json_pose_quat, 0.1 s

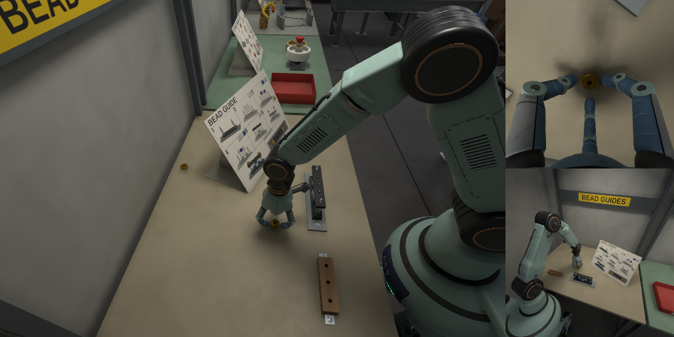R 400 -125 36, 0 0 -100, 10 100 0, 42, tips 0 -29 146, 25 15 146, -25 15 147. Base. Camera 449 312 703, 3 -70 -71, -100 -4 -1
{"arm": {"position": [0.400, -0.125, 0.036], "rotation": [0.002, 0.048, 0.999, -0.001], "gripper": 0.042, "thumb": [0.000, -0.029, 0.146], "index": [0.025, 0.015, 0.146], "middle": [-0.025, 0.015, 0.147]}, "base": [0.000, 0.000, 0.000]}

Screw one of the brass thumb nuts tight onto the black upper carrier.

{"arm": {"position": [0.400, -0.125, 0.031], "thumb": [0.000, -0.029, 0.147], "index": [0.025, 0.014, 0.146], "middle": [-0.025, 0.015, 0.146]}}
